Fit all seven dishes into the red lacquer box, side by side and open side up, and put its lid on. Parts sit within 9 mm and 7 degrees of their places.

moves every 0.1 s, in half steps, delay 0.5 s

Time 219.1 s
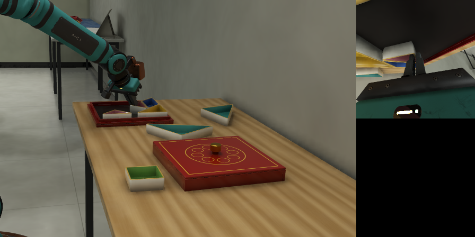C515 R460606672528579555411500546014

R499482498
R502464499
R504452500502500499506
R524454503502504499500
R548464507502510499500
R592482513502518499500
R629492519502524499500
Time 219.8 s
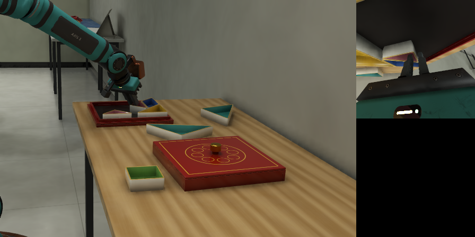C515 R460604672528579555411500546014

R656496524503528498500
R671496526502532496500
R677496525502534496500
R679496524502534496500
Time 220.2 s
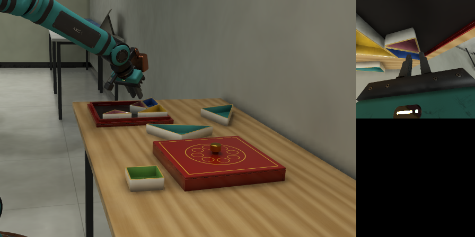C515 R465598673530578555412500548020

R678498524503534495500
R676502524503534494500
R658508523503530494500
R635514518503526497500
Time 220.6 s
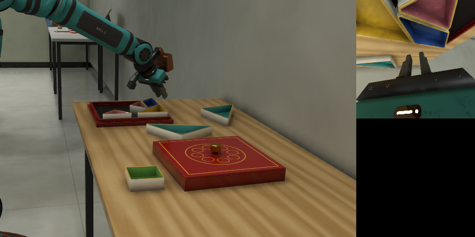C515 R487597677537577551420500560020

R593512513503518497500
R556508506502512497500
R525502503
hold
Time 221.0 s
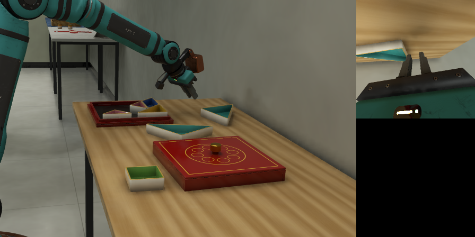C515 R520598681549576543434500575020

hold
hold
hold
hold
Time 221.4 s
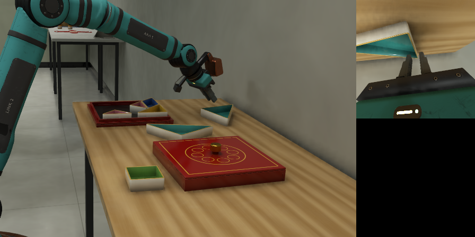C515 R536600684554575538442500582020

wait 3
R496510499
R494522501
R494536501
R497540500
R498536499
R498528499
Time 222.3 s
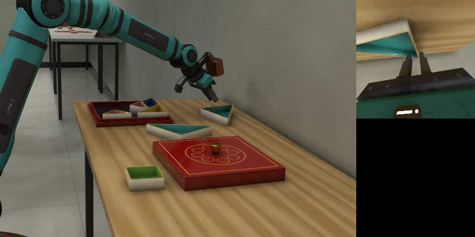C515 R536600684554575538443500582020

hold
hold
R497498500
hold
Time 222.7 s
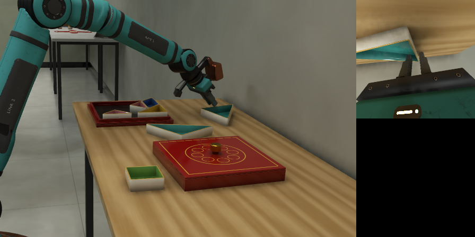C515 R536605684554575538443500582020

hold
R498496499500502500480
hold
hold
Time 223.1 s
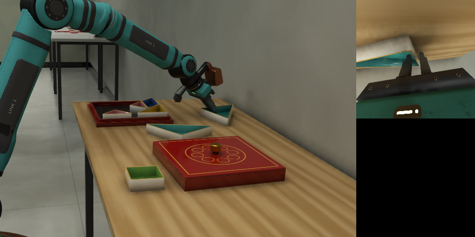C515 R536609684554575538443500582020

hold
hold
hold
hold
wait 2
